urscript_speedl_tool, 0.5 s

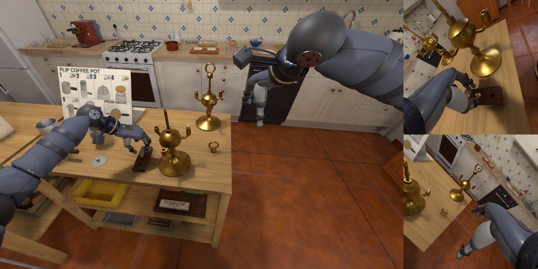R 144 249 373, 0 100 0, -10 0 99, 96, tips 15 -12 123, 21 106 124, 4 106 125, -13 107 122, -28 104 102. L -262 493 446, 0 100 0, -92 0 -39, 26, tips 15 -26 124, 24 -67 126, 7 -67 125, -10 -40 66, -22 -39 59. Base. Camera 561, 0 67 74, 100 0 0

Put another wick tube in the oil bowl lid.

speedl(in_tool([0.000, 0.000, 0.000, 0.00, 0.00, 0.00]), a=5) # right
rq_move(0) # right
set_thumb([0.000, 0.000, 0.000]) # right
set_index([0.000, 0.000, 0.000]) # right
set_middle([0.000, 0.000, 0.000]) # right
set_ring([0.000, 0.000, 0.000]) # right
set_little([0.000, 0.000, 0.000]) # right
speedl(in_tool([0.001, 0.001, 0.054, -0.02, -0.01, 0.00]), a=5) # left
rq_move(205) # left
set_thumb([0.000, -0.007, -0.001]) # left
set_index([-0.002, 0.007, -0.002]) # left
set_middle([0.000, 0.004, 0.000]) # left
set_ring([0.000, 0.000, 0.000]) # left
set_little([0.000, 0.000, 0.000]) # left
set_base([0.000, 0.000, 0.000])
